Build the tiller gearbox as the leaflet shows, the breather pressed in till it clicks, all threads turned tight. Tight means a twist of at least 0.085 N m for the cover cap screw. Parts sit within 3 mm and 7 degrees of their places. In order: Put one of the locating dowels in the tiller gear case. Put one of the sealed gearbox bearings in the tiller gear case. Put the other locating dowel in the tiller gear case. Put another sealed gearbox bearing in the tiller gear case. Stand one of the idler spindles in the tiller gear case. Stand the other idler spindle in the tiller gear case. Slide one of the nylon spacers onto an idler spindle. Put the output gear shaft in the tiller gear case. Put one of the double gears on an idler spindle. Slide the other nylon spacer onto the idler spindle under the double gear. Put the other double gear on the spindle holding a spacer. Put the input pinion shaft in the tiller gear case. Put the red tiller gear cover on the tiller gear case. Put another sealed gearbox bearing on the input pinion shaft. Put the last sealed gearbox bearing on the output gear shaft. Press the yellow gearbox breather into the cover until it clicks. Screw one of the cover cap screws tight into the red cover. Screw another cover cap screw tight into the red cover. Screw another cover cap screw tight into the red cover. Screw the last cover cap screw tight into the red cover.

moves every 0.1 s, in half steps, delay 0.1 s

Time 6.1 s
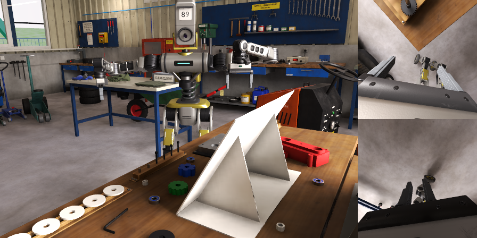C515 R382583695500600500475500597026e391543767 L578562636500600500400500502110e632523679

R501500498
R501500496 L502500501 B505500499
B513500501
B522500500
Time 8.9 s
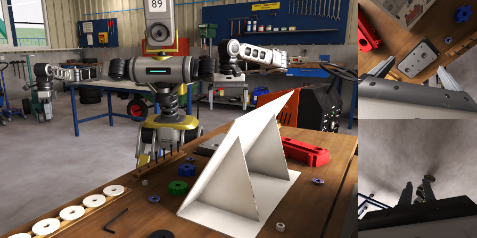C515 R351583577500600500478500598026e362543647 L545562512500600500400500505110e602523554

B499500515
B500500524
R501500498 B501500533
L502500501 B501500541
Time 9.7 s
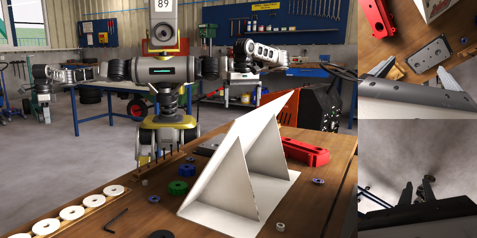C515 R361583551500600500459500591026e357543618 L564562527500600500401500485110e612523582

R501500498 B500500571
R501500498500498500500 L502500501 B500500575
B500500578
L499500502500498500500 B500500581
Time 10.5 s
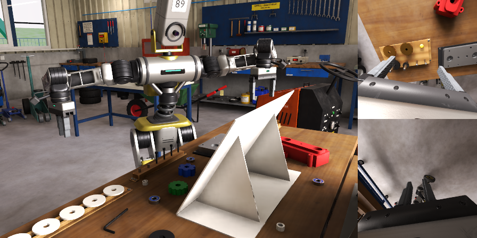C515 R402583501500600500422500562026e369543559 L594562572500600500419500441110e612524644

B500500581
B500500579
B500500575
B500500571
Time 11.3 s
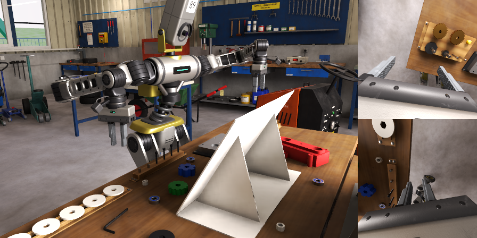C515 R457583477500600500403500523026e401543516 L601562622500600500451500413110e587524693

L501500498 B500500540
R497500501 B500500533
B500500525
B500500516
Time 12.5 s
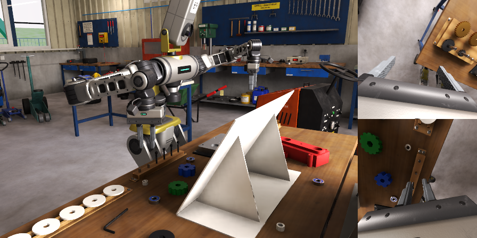C515 R475586474500600501401500511026e412543508 L599562637500600500463500407110e577523704

R501570490498498499500
R501562492e499504502
R501544496
R500524500
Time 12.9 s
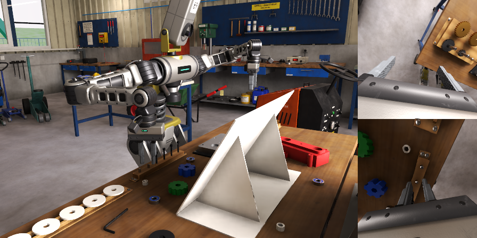C515 R475600473500600500400500510026e412543508 L599562637500600500463500407110e577523704

R500510500
R500504500
hold
hold
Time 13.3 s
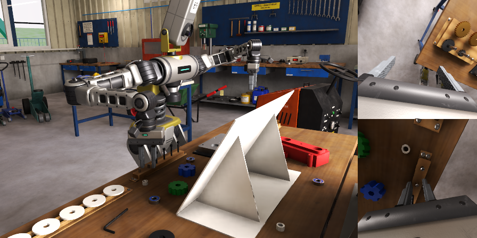C515 R475601473500600500400500510026e412543508 L599562637500600500463500407110e577523704

R500498500500500500474
hold
hold
hold
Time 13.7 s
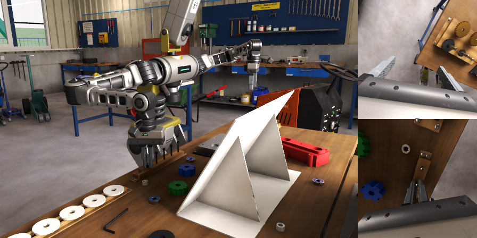C515 R475600473500600500400500510006e412543508 L599562637500600500463500407110e577523704

hold
hold
R500482500
R499460502
R504430506
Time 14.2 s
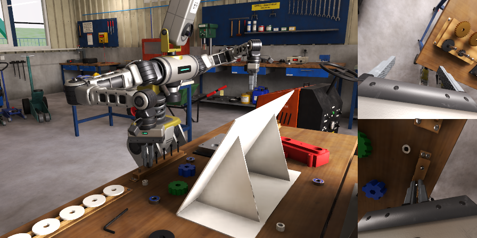C515 R475596473500600500400500510006e411543508 L599562637500600500463500407110e577523704

R514414514e510498489
R537432539500498500500e520496480
R558462563502496501500
R571484576501496503500
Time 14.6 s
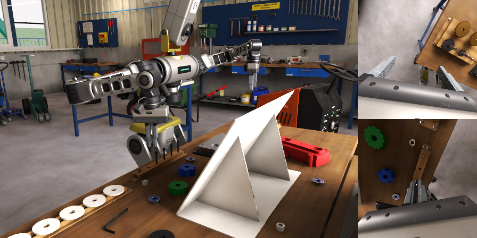C515 R482582481500600499400500509006e415541504 L599562637500600500463500407110e577523704

R576494580500496500500
R576500580501494498500
R576502580
R576502580503496499500
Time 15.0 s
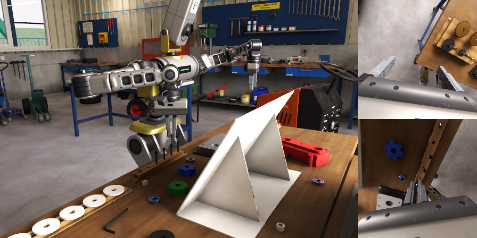C515 R498582498500600499400500505006e426533495 L599562637500600500463500407110e577523704

R577500582502496501500
R577500582500496500500e608448460
R578500581501494498500e613446470
R576500580e617452480
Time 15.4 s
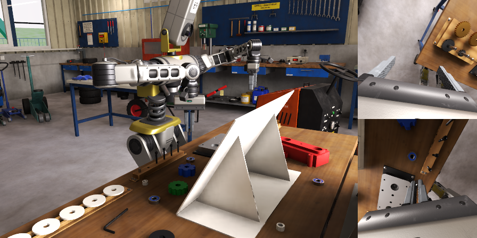C515 R514582515499600499400499502006e449523486 L599562637500600500463500407110e577523704

R578500581503496499500e624458491
R578500581503496499500e626464502
R576502578501496498500e624472514
R568518571501496498500e615484522
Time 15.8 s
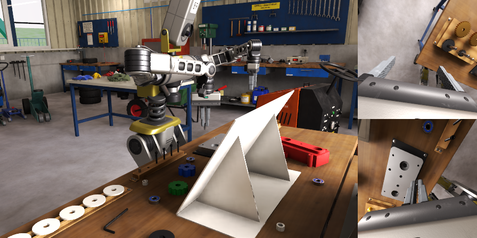C515 R530582532499600499400499499006e476515487 L599562637500600500463500407110e577523704

R558536559
R536544536501498498500
R516542514
R504528501
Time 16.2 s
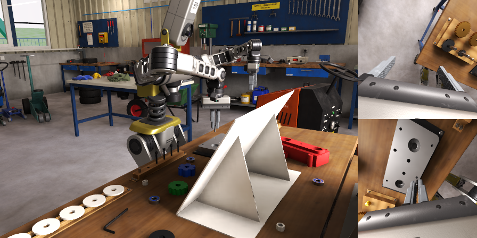C515 R538590541500600499400500497006e491517490 L599562637500600500463500407110e577523704

R501514498
hold
hold
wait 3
R502506501502500501500
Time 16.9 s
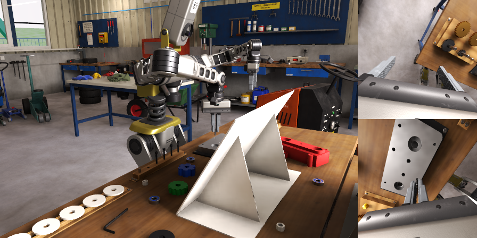C515 R538592541500600499400500497006e491518490 L599562637500600500463500407110e577523704

R501514503
R499514502
R499510502
R500508500500506500500
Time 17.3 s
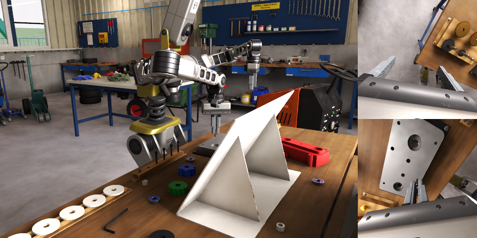C515 R538594541500600500400500497006e491519490 L599562637500600500463500407110e577523704

R500508500500512500500
R500506500500522500500
R500506500500528500500
R500508500500532500500
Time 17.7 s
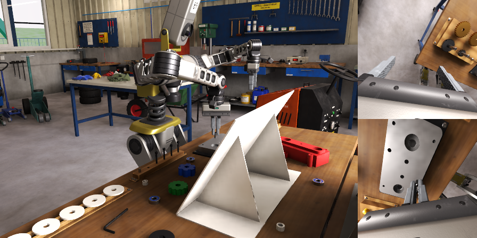C515 R538595541500600500400500509007e492520490 L599562637500600500463500407110e577523704

R500512500500532500500
R500510500500526500500
R500510500501516498500
R500510500500508500500
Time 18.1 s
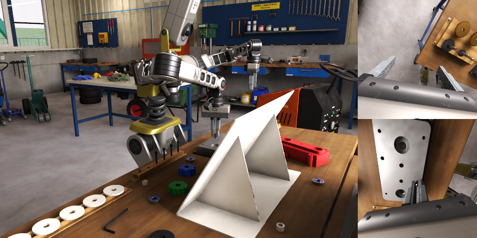C515 R538597541500600500404500529007e492521489 L599562637500600500463500407110e577523704

R502508501
hold
hold
R500502500501500498513
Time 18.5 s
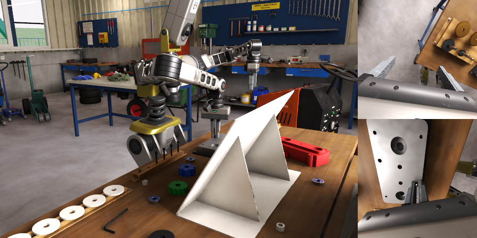C515 R538598541499600500405499531007e492522490 L599562637500600500463500407110e577523704

hold
hold
hold
R500496500e501490503
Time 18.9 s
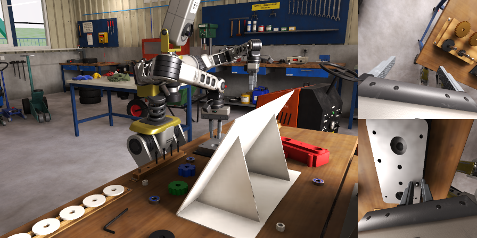C515 R538599541500600500405500531020e492522489 L599562637500600500463500407110e577523704

R500480500
R498462495500500500532
R487446472500504500500
R475442444500510500500
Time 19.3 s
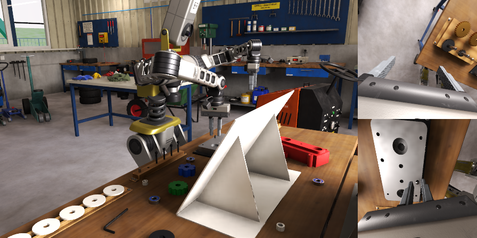C515 R538593540500600500405500531034e488518489 L599562637500600500463500407110e577523704

R462462421500514500500
R455486406500516500500
R451500398499518502500
R451502398499518502500e397518497
